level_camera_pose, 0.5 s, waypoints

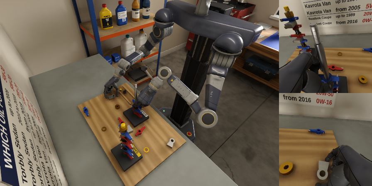R -186 779 726, 10 88 -46, -98 0 -21, 41, tips 15 9 124, 15 85 125, 6 43 74, -10 40 66, -22 39 59. L -10 658 561, -42 89 21, 45 0 89, 11, tips 16 -29 124, 16 -64 125, 6 -45 63, -11 -43 56, -22 -42 51. Base. Camera 808, 1 72 70, 100 -1 0
R453695431510588454402500479041t500500500i500500500m500500500r500500500l500500500 L497664390458589521545500589011t500500500i500500500m500500500r500500500l500500500 B500500500

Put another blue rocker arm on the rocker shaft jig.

R453695431510588454402500479031t500507500i500491500r500501499 L497665390458588521545500589014t500503500i500497500m500500501l501500500
